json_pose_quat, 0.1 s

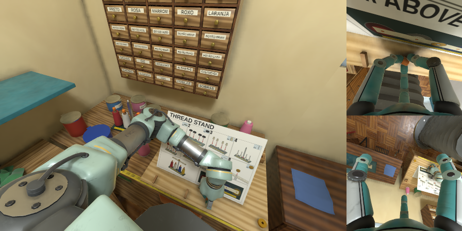R 336 -340 1405, 0 0 -100, 0 100 0, 142, tips 0 -82 147, 71 41 147, -71 41 147. L 380 63 864, 0 0 -100, 79 -61 0, 13, tips 0 16 146, 8 -6 146, -15 -9 146. Base. Camera 96 46 1536, 63 43 -65, 57 -82 0
{"right": {"position": [0.336, -0.340, 1.405], "rotation": [0.002, 0.000, -1.000, 0.000], "gripper": 0.142, "thumb": [0.000, -0.082, 0.147], "index": [0.071, 0.041, 0.147], "middle": [-0.071, 0.041, 0.147]}, "left": {"position": [0.380, 0.063, 0.864], "rotation": [0.000, 0.898, 0.439, 0.000], "gripper": 0.013, "thumb": [0.000, 0.016, 0.146], "index": [0.008, -0.006, 0.146], "middle": [-0.015, -0.009, 0.146]}, "base": [0.000, 0.000, 0.000]}

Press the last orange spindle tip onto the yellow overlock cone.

{"right": {"rotation": [0.001, 0.000, -1.000, 0.000]}, "left": {"position": [0.381, 0.063, 0.864], "gripper": 0.001, "thumb": [-0.001, 0.013, 0.144], "index": [0.006, -0.004, 0.144], "middle": [-0.011, -0.006, 0.144]}}
